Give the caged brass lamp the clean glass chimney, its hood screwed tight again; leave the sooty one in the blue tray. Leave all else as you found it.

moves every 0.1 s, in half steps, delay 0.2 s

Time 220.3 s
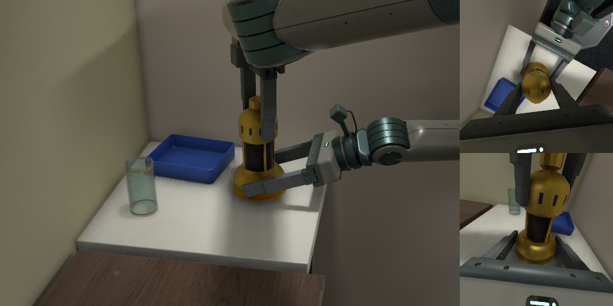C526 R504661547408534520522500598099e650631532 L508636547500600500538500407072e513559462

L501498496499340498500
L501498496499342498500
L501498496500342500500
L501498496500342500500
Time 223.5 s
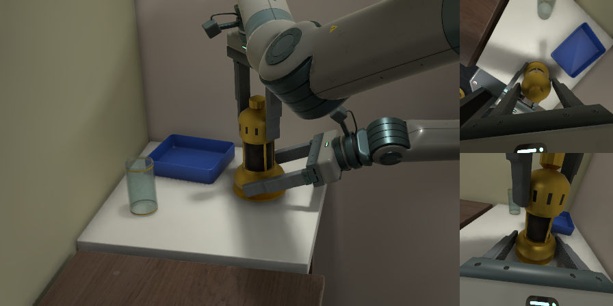C526 R504661547408534520522500598099e650631532 L508636546500600500457500590084e523576463

L501496497502664499500
L501498497500664500500
L501498497500664500500e482464504
L501498497500664500500
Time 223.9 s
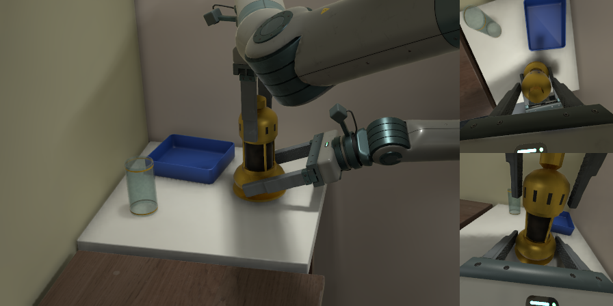C526 R504661547408534520522500598099e651631532 L508636546500600500532500595084e518571462

L501496496500664500500
L501498496500664500500
L501498497500664500500
L501498497500662500500e489468506
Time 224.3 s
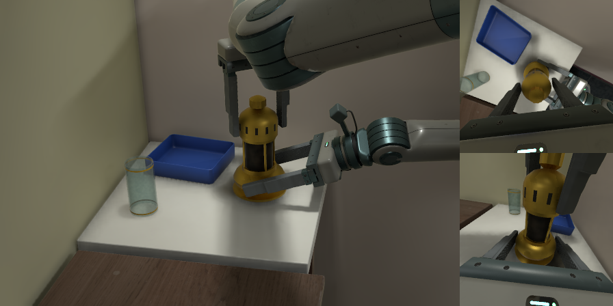C526 R504661547408534520522500598099e651631532 L508636547500600500593500536084e516565461

L501496497500660500500
L501496497500658500500
L501498497500656500500
L501498497500656500500
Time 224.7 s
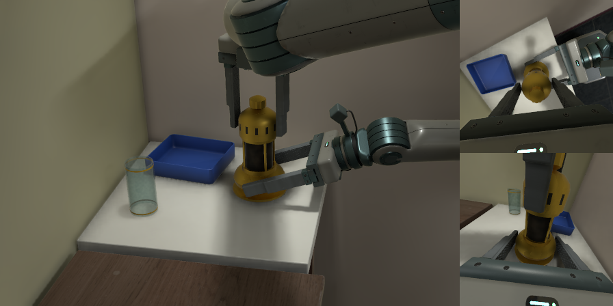C526 R504661547408535520522500598099e651631532 L508636546500600500582500442084e514561462

L501498497500656500500
L501496497500656500500e495478504
L501496497500656500500
L501498497502656499500
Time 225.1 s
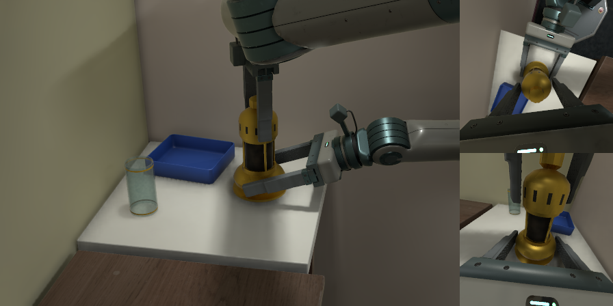C526 R504661547408535520522500598099e651631532 L508636546500600499511499401084e513558462

L501498497502644499500
L501498497500602500500
L501498497
hold
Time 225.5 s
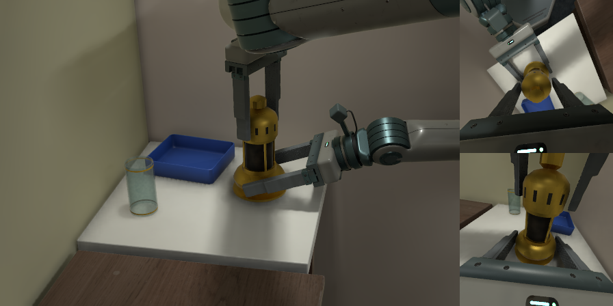C526 R504661547408535520522500598099e651631532 L508636546500600500442500419084e512555462

hold
hold
hold
L501498497502500499460
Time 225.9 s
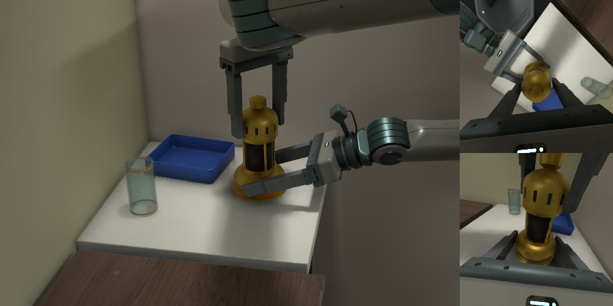C526 R504661547408535520522500598099e651631532 L508636546500600500418499443084e512554463

L501498497502500499460
L501498497500500500460
L501498497500500500490
L501498497500486500490
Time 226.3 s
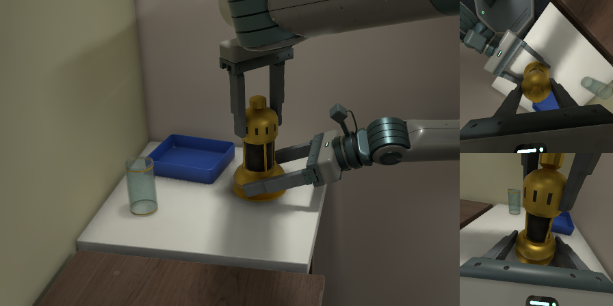C526 R504661547408535520522500598099e651631532 L508636546500600500418500443071e512554462

L501498496500444500490e501498502
L501498496502398499500
L499498496502364499500
L501498496500350500500
L501498497500344500500
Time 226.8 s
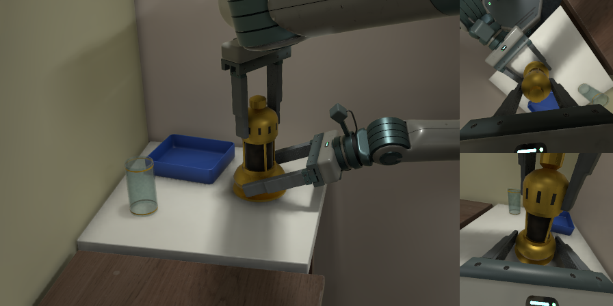C526 R504661547408535520522500598099e651631532 L508636546500600500433500426071e512554463

L501498497500342500500e507516502
L501498497500340500500
L501498497501340502500
L499498498501340502500
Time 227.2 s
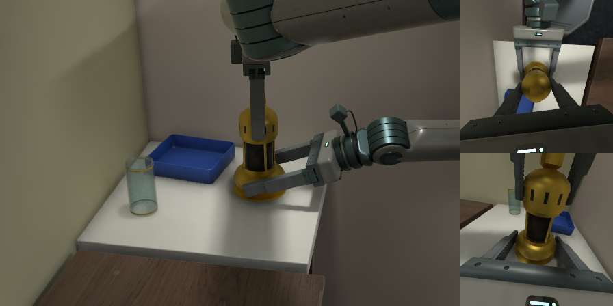C526 R504661547408535520522500598099e651631532 L508636546500600500508500400071e513557462

L499498498501342502500
L499498498501342502500
L499498498501342502500e511524501
L499498498501340502500
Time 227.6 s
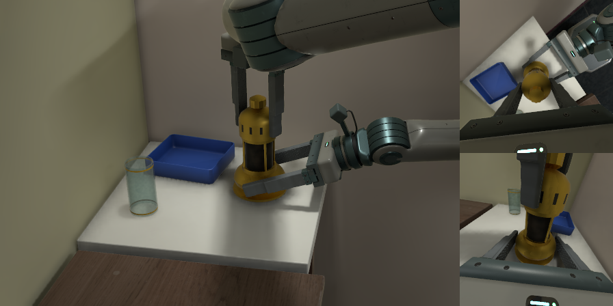C526 R504661547408535520522500598099e651631532 L508636546500600500574500433071e514561462

L499498498500340500500
L499498498500340500500
L499498498498338501500e519526507
L499498498498336501500
